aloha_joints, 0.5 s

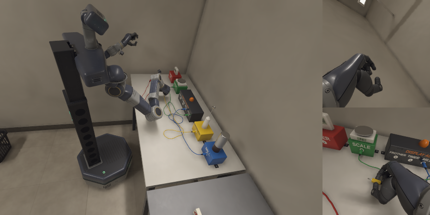R joints 29 52 -74 94 23 -81 93, 562 -59 49, 12 42 -90, 85 -51 -13, 1, tips 17 34 106, 18 57 107, 7 44 64, -9 41 57, -21 41 52. L joints 96 45 -81 134 -18 -22 64, 476 289 384, 99 0 -17, -17 0 -99, 12, tips 17 -28 107, 17 -67 108, 6 -43 74, -10 -40 66, -22 -39 59. Torso joints 573. Base. Camera -170 -921 872, 49 57 -66, 82 -55 14
[1.681, 0.790, -1.416, 2.341, -0.319, -0.382, 1.118, 0.12, 0.017, -0.028, 0.107, 0.017, -0.067, 0.108, 0.006, -0.043, 0.074, -0.010, -0.040, 0.066, -0.022, -0.039, 0.059, 0.505, 0.908, -1.283, 1.634, 0.401, -1.410, 1.627, 0.01, 0.017, 0.034, 0.106, 0.018, 0.057, 0.107, 0.007, 0.044, 0.064, -0.009, 0.041, 0.057, -0.021, 0.041, 0.052, 0.573, 0.000, 0.000, 0.000]

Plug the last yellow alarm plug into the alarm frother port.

[1.681, 0.789, -1.417, 2.341, -0.319, -0.381, 1.118, 0.12, 0.016, -0.028, 0.106, 0.017, -0.066, 0.108, 0.006, -0.043, 0.074, -0.010, -0.040, 0.066, -0.021, -0.039, 0.059, 0.391, 0.917, -1.108, 1.557, 0.383, -1.728, 2.053, 0.00, 0.018, 0.039, 0.104, 0.019, 0.051, 0.105, 0.007, 0.045, 0.062, -0.011, 0.043, 0.056, -0.021, 0.041, 0.051, 0.573, 0.000, 0.000, 0.000]
